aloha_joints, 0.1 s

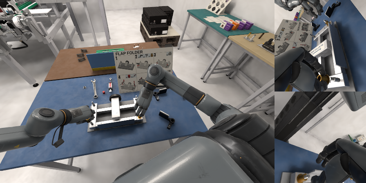R joints 7 50 -14 102 -85 98 69, 377 -188 131, 10 23 -97, -68 73 11, 31, tips 17 23 124, 26 70 125, 6 71 125, -13 40 66. L joints 97 68 -133 122 -13 -7 72, 464 86 119, 30 5 -95, -15 99 1, 11, tips 16 -31 123, 25 -59 125, 6 -59 124, -13 -41 60. Torso joints 757. Base. Head -27 50. Camera 119 -36 657, 57 -28 -77, -45 -89 0
[1.689, 1.187, -2.326, 2.122, -0.227, -0.123, 1.257, 0.12, 0.016, -0.031, 0.123, 0.025, -0.059, 0.125, 0.006, -0.059, 0.124, -0.013, -0.041, 0.060, 0.127, 0.865, -0.245, 1.789, -1.485, 1.711, 1.205, 0.32, 0.017, 0.023, 0.124, 0.026, 0.070, 0.125, 0.006, 0.071, 0.125, -0.013, 0.040, 0.066, 0.757, 0.000, 0.000, 0.000, -0.464, 0.880]

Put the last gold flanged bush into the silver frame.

[1.684, 1.170, -2.323, 2.100, -0.325, -0.111, 1.356, 0.00, 0.017, -0.036, 0.122, 0.025, -0.056, 0.124, 0.006, -0.058, 0.124, -0.013, -0.041, 0.059, 0.126, 0.865, -0.244, 1.790, -1.484, 1.712, 1.205, 0.32, 0.017, 0.023, 0.124, 0.026, 0.070, 0.125, 0.006, 0.071, 0.125, -0.013, 0.040, 0.066, 0.757, 0.000, 0.000, 0.000, -0.464, 0.880]
